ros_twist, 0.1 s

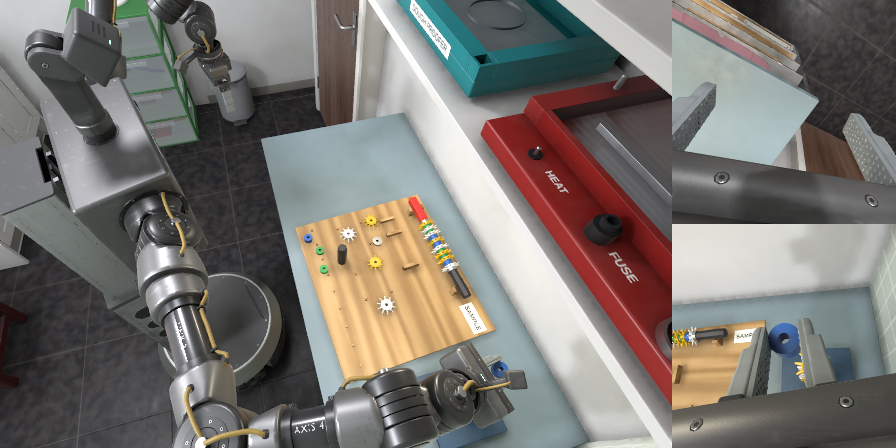R 471 -768 335, 80 -10 -59, -13 -99 -1, 25. L 350 190 334, 0 0 -100, 0 100 0, 110. Base. Camera 144 -731 1017, 30 46 -83, 84 -54 1

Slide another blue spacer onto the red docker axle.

right_twist: {linear: {x: 0.006, y: -0.029, z: -0.008}, angular: {x: 0.00, y: 0.00, z: 0.00}}
right_gripper: {position: 0.000}
left_twist: {linear: {x: 0.000, y: 0.000, z: 0.000}, angular: {x: 0.00, y: 0.00, z: 0.00}}
left_gripper: {position: 0.110}
cmd_vel: {linear: {x: 0.000, y: 0.000}, angular: {z: 0.00}}
